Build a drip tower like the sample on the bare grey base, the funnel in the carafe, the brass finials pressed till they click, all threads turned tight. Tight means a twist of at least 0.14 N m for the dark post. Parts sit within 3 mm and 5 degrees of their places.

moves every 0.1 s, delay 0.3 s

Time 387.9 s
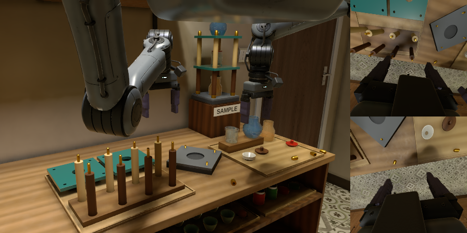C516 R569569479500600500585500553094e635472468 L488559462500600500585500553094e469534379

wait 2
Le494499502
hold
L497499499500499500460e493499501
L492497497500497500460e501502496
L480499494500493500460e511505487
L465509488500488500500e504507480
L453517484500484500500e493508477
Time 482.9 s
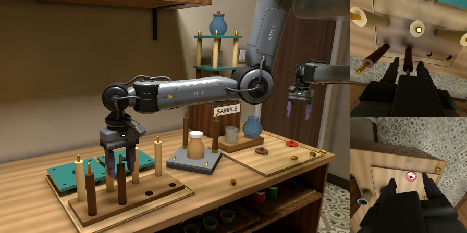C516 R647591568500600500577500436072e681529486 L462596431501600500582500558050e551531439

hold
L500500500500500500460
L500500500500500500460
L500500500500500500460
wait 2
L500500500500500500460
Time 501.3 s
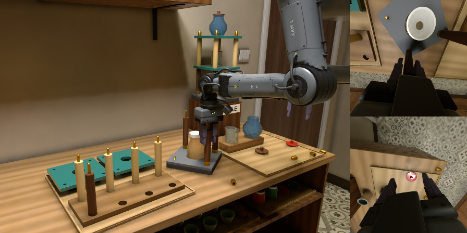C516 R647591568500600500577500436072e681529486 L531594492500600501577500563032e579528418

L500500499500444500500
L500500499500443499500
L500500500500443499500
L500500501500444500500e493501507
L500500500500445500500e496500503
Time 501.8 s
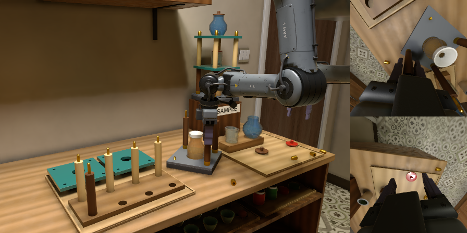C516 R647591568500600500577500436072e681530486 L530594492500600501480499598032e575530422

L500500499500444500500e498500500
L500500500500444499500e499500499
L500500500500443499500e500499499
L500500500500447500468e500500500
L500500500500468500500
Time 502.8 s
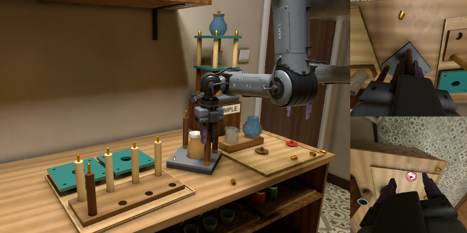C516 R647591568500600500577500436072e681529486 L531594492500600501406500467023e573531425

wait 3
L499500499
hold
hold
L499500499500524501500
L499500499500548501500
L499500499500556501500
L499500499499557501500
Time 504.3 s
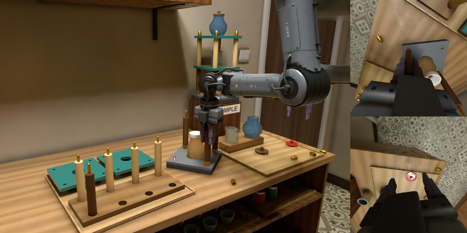C516 R647591568500600500577500436072e681529486 L531594492501600501437500578023e579529420

L499500499500558502500
L499500499500557501500
L499500499500557501500
L499500499501558501500
L499500499501558501500
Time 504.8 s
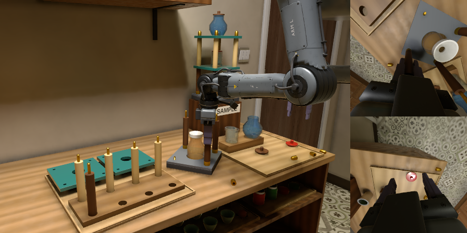C516 R647591568500600500577500436072e681529486 L531594492501600500539500592023e581528418

L499500499501558501500
L499500499501557501500
L499500499500556501500
L499500499500557501500
L499500499500557501500
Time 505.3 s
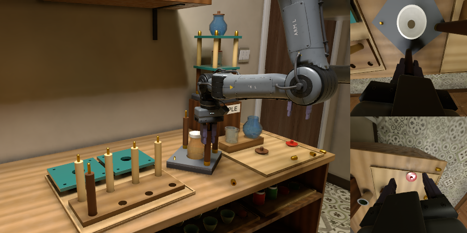C516 R647591568500600500577500436072e681529486 L531594492500600500600500507023e582528419

L499500499500557501500
L499500499500557501500
L499500499500557500500
L499500499500557500500
L499500499501557501500
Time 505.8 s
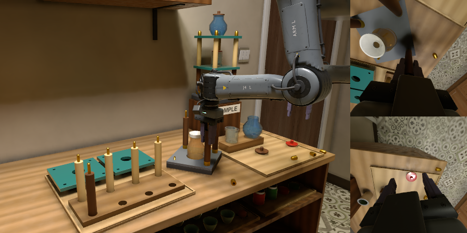C516 R647591568500600500577500436072e681529486 L531594492500600500553500415023e580529423

L499500499500557501500e491502504
L498500499500557501500e495501500
L498500499500557501500e496500496
L499500499500556501500e496500495
L499500499500557501500e495500497
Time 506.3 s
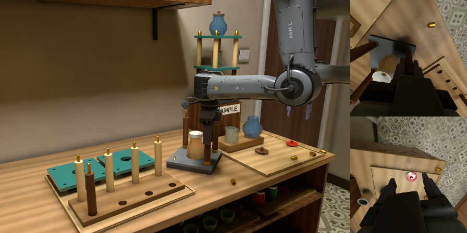C516 R647591568500600500577500436072e681529486 L531594492500600500440500420023e578531428

L499500499500554500500e498500501
L499500498499534500500
L499500499500512500500
hold
hold
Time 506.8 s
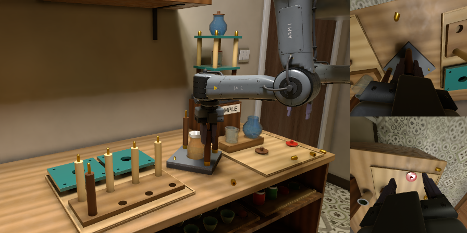C516 R647591568500600500577500436072e681529486 L531594492500600501401500488023e577530428

L499500499500501500527
hold
hold
hold
hold
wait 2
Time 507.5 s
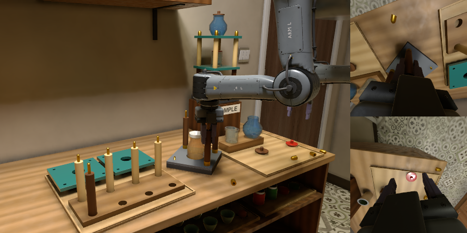C516 R647591568500600500577500436072e680529486 L530594492500600501400500491037e577531428

hold
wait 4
L500500501
hold
hold
hold
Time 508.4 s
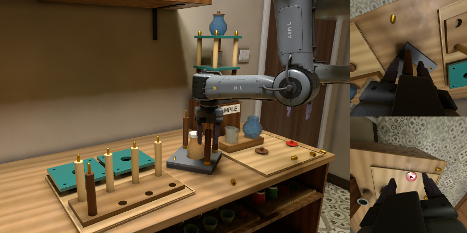C516 R647591568500600500577500436072e681529486 L530594492500600501400500491050e577531428

L501500500500475500500
L501500500500450500500
L500500499500443500500
L500500500500442500500
L500500500500442500500
L500500500500442500500
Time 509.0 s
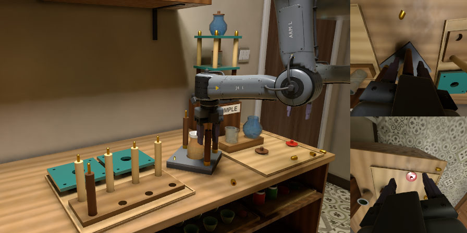C516 R647591568500600500577500436072e681529486 L531594492500600500416500445050e579530425

L500500500500442500500
L500500500500442500500
L500500500500442500500
L500500499500442500500
L500500499500442500500
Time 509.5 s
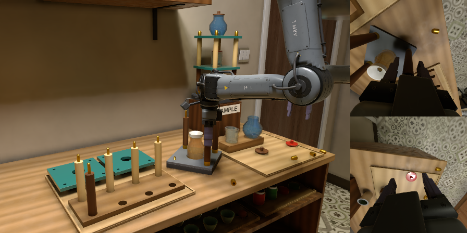C516 R647591568500600500577500436072e681529486 L531594492500600500524500403050e582528420

L500498500500447500500
L500490501500466500500
L500480500500485500500
L500465500500492500500e495500494
L498454498500491500500e493500494
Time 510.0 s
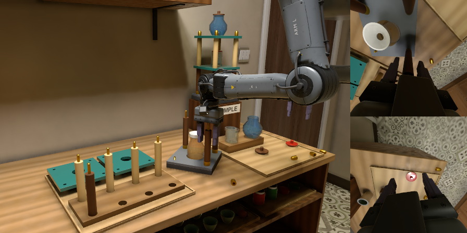C516 R647591568500600500577500436072e681529486 L531593492500600501592500461050e582528418

L489457491500489500500e498500499
L478468482499487500500e503501504
L467484472499484500500
L459497465500482500500
L456502462500480500500
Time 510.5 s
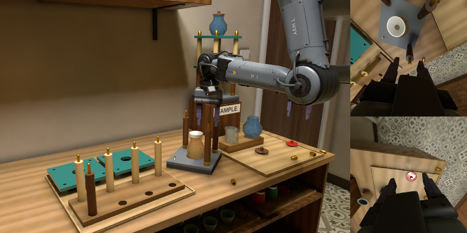C516 R647591568500600500577500436072e681529486 L527573489500600501598500482050e581527417

L455503461499479500500
L454503461499477501500
L454503461499477501500
L455503461499476500500
L454502461499476500500
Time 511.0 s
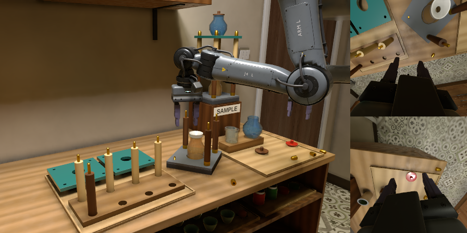C516 R647591568500600500577500436072e681529486 L504572470500600501598500519050e581530427

L453502461499476501500
L454502461499476501500
L455502461499476500500
L455502461500477500500
L454502461500478501500
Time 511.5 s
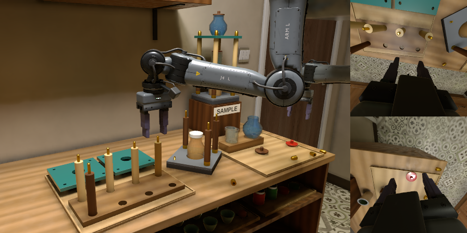C516 R647591568500600500577500436072e680529486 L479573449500600500579500561050e564532433

L455502462499480501500
L457502463499482500500
L460502465499484500500
L471505475499489501500
L483508486500494501500
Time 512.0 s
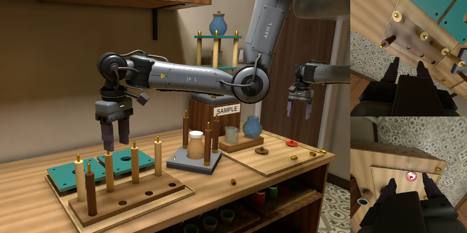C516 R647591568500600500577500436072e680529486 L454574428501600500547499588050e540528434

L494507494
L498502498
hold
hold
L500508500
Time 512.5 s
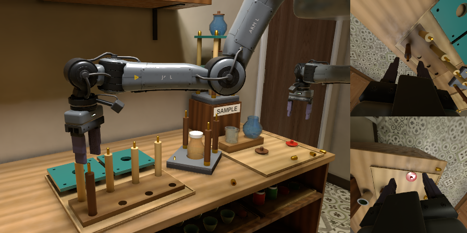C516 R647591568500600500577500436072e681529486 L443577418500600501533499594050e531525434

L500518500
L501527501
L500533500499500500500
L500533500
L500529500
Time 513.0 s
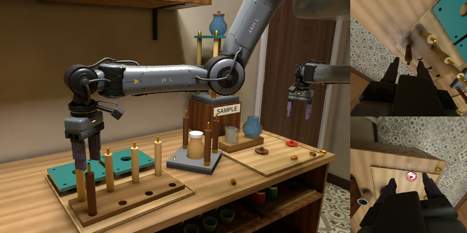C516 R647591568500600500577500436072e681529486 L443584418500600500534499594050e531525436

L500521500
L500514500
L500506500
hold
L500500500
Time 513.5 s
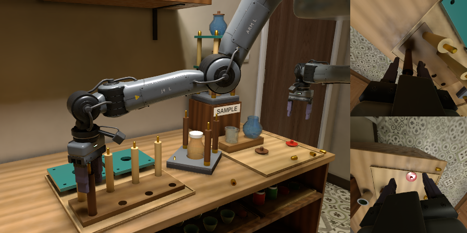C516 R647591568500600500577500436072e681529486 L443598418500600500534500594050e528524438

L500500500500500500460
L500500500500500500460
L500500500500500500460
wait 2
L500500500500500500460
hold
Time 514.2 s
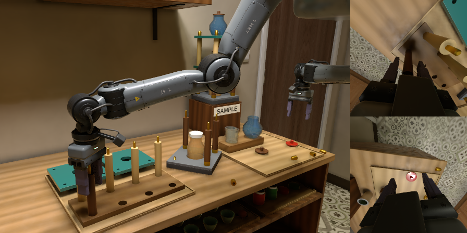C516 R647591568500600500577500436072e681529486 L443599418500600500534500594040e528524438

hold
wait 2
L500494500
L500488500
L500480499
L502473502500497500500
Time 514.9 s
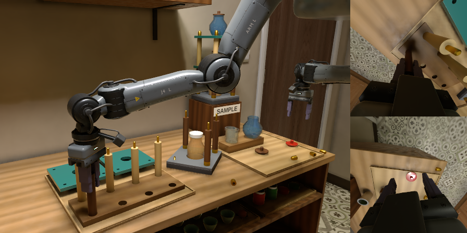C516 R647591568500600500577500436072e681529486 L443597418500600500534500594023e529524438

L514473513500484500500
L529479527500469500500
L540490537500460500500
L544498541500455499500e533509494
L545501542501452499500e529506488
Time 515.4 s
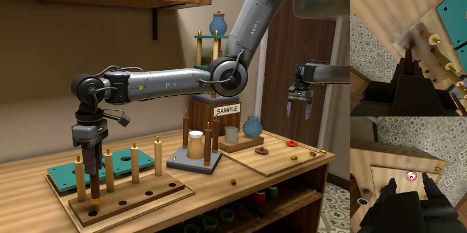C516 R647591568500600500577500436072e681529486 L449585424499600499510501600023e537528437

L545501542501450500500e525504482
L546501542500448500500e520501477
L545501541500447499500e513497474
L542501537501450499500
L539501534501454499500e509498483
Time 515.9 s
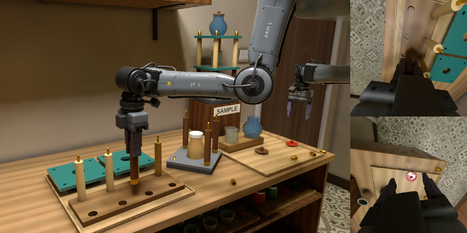C516 R647591568500600500577500436072e681529486 L477584449499600499420500561023e553531429

L534501535500457500500e508499490
L530501538500458500500e505500496
L526500540501458500500e497500500
L518500545501458500500e493501510
L510499550500459500500e492503521
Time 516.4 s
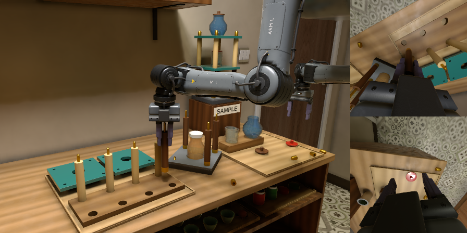C516 R647591568500600500577500436072e681529486 L495585467500600500401500488023e557530421

L507499554500460500500e493504527
L507500554501462500500e492503531
L507503544501471500500e493502529
L504506529500483500500e498502524
L502505514500492500500
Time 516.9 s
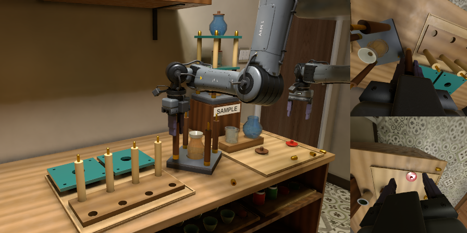C516 R647591568500600500577500436072e681529486 L502585495500600500437500422023e552531432

hold
L500500500500499500500
hold
hold
L496502501
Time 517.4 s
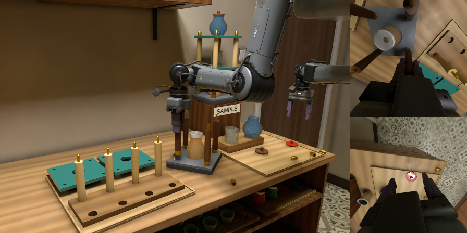C516 R647591568500600500577500436072e681529486 L503587503500600500451500413023e552531439

L491504503500500501500
L492505505
L495505503
L498506500
L499506499
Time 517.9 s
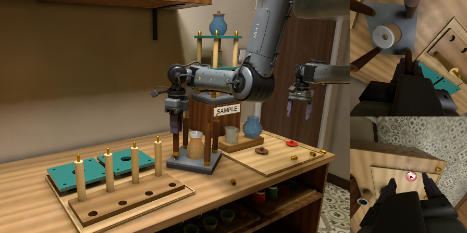C516 R647591568500600500577500436072e681529486 L501588504499600500451500413023e553531442

L500508500
L500510501
L500507501
L500503500
hold
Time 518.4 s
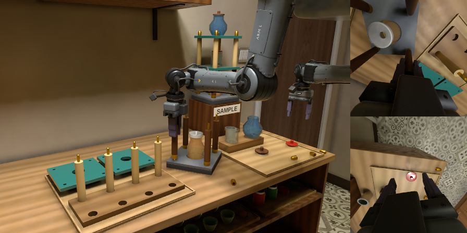C516 R647591568500600500577500436072e681529486 L500592504500600500451500413023e557532447

hold
L500504500500524501500
L500504500499548501500
L500504500499556501500
L499504500499557500500
L499504500499558501500
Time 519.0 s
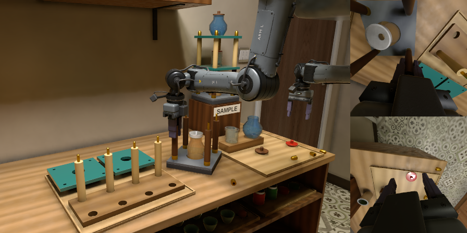C516 R647591568500600500577500436072e681529486 L500592504499600500431500428023e559532445

L499504500499558501500
L499504500499558501500
L499504500499558501500
L499504500499557501500
L499504500499557502500
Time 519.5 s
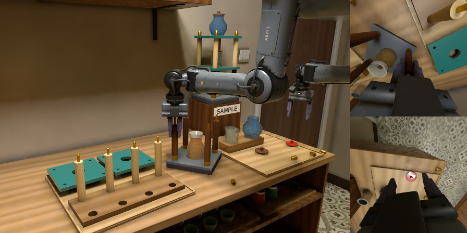C516 R647591568500600500577500436072e681529486 L500592504500600501404500527023e563532442

L499504500499557502500
L499504500499557502500
L499504500499558501500
L499504500499558501500
L500504500500557501500
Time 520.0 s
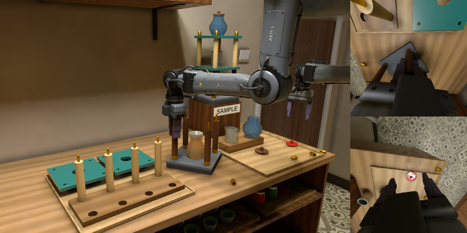C516 R647591568500600500577500436072e681529486 L500592504500600500479500598023e565532441

L500504500500557501500
L500504500499557501500
L500504500499557501500
L500504500500558501500
L500504500500558501500e487499504
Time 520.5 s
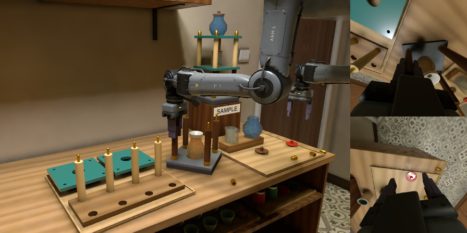C516 R647591568500600500577500436072e681529486 L500592504500600500577500564023e565532443

L500504500499557501500
L500504500499557501500
L500504500500558501500
L500504500500557501500e487499497
L500504500500557501500e492500494
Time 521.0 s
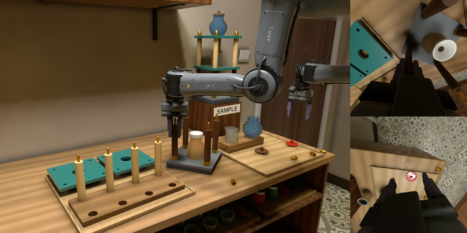C516 R647591568500600500577500436072e681529486 L500593504500600500588500452023e560532448

L500504500500558501500e494500492
L500504500500558501500e495500491
L499504499500557501500e495500491
L499504499500557501500e495500491
L499504500500554501510e495500491
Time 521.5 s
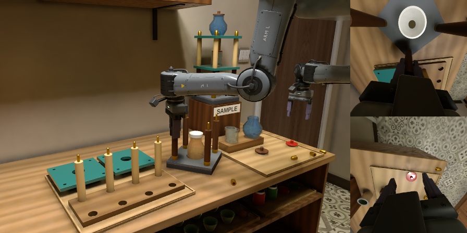C516 R647591568500600500577500436072e681529486 L500593504500600500508500400023e558532449

L499504500500533501509e495500491
L500504500500512501500
hold
hold
hold
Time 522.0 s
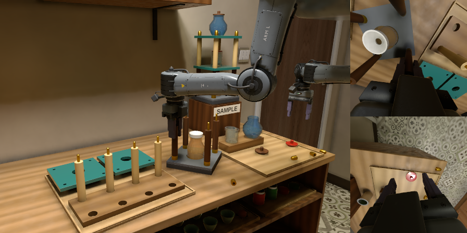C516 R647591568500600500577500436072e681529486 L501593504500600500432500427025e558532448

hold
hold
L499500500500476500500
L499500500500451500500
L501500500500444500500
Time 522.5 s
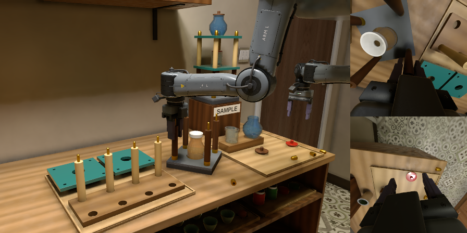C516 R647591568500600500577500436072e681529486 L500594504499600500431500427032e557532447

L501500500500444501500
L500500500501444501500
L499500500501444501500
L500500500500444500500
L500500501500444500500
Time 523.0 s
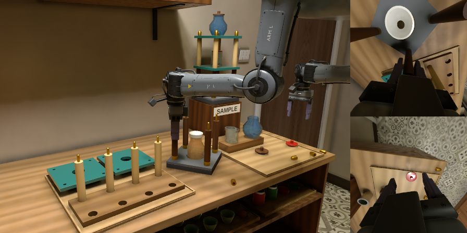C516 R647591568500600500577500436072e681529486 L500594504499600500526500403032e562532443

L500500500501444500500
L500500499501444500500
L500500500500444500500
L499500501500444500500
L499500500500444501500
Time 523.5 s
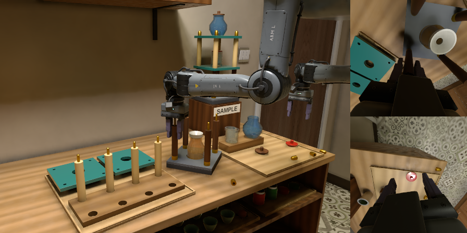C516 R647591568500600500577500436072e681529486 L500594504500600500598501478032e565532441

L500500499500443501500
L500500499500443500500
L500500500501444500500
L500500500501444500500
L500501500500444500500
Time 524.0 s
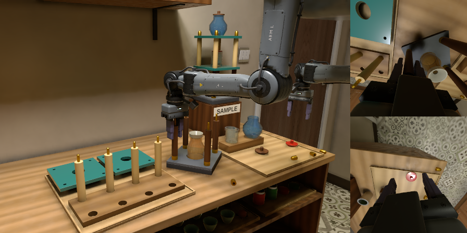C516 R647591568500600500577500436072e681529486 L500593504499600500564501577032e564532441

L499500500500444500500
L500500500500444500500
L501500500500444500500
L500500500500444500500
L499500500501444500500
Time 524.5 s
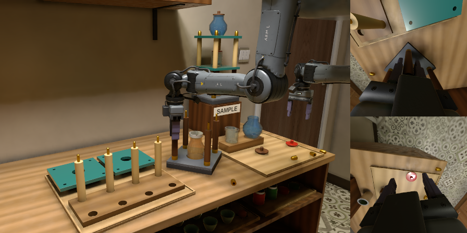C516 R647591568500600500577500436072e681529486 L500594504499600500453500588032e562532444

L500500500500444500500
L501500500500444500500e495499506
L500500500500444500500e499500501
L500501499500444500500e500500499
L500500500500443500500e500500499
